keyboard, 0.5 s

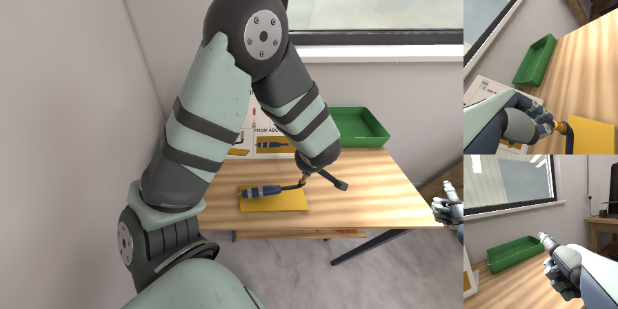R 463 417 209, -46 51 73, 82 -7 57, 0, tips 55 80 67, 19 34 50, 5 31 48, -10 29 45. L 236 475 334, 0 100 0, -52 0 -85, 0, tips 11 -33 104, 21 -46 106, 6 -45 105, -8 -36 47. Base. Head 52 49. Camera 1487, 0 75 66, 100 0 0

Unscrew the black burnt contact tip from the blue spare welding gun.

L> f1 q54 l1
